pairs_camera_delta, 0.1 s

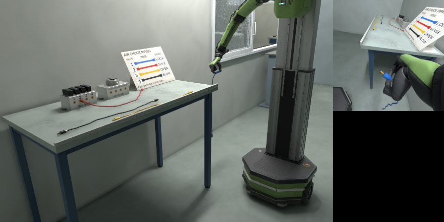R 412 -301 2212, 25 97 6, -89 25 -38, 3, tips 18 34 106, 19 59 108, 6 45 63, -11 43 55. Base. Camera 1343, -4 -95 -32

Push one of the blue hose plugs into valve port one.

position x=-34 y=+7 z=-21 rotation rx=+1.4 ry=+4.3 rz=+1.5 grip=-3 thumb thumb_x=+1 thumb_y=+7 thumb_z=-3 index index_x=+0 index_y=-6 index_z=-3 middle middle_x=+0 middle_y=+0 middle_z=+0 ring ring_x=+0 ring_y=+0 ring_z=+0 | base forward=+0 left=+0 turn_left=+0.0
